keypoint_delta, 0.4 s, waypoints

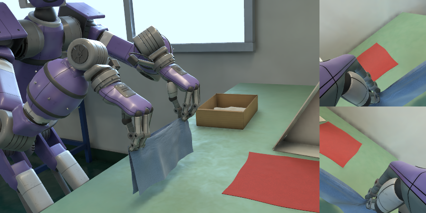R -68 276 720, 0 100 0, 84 0 -54, 0, tips 14 39 124, 22 50 125, 2 48 125, -13 47 122. L 43 276 893, 0 100 0, -84 0 54, 0, tips 15 -38 125, 22 -50 126, 4 -49 125, -13 -47 122. Base. Camera 1228, -2 27 96, 100 8 0

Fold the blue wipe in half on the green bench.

R538495520500501500501501501t505536482i496478489m503490495r500501500 L536495523499499501499499501t505464482i496522489m501509495r500500500 B500500500
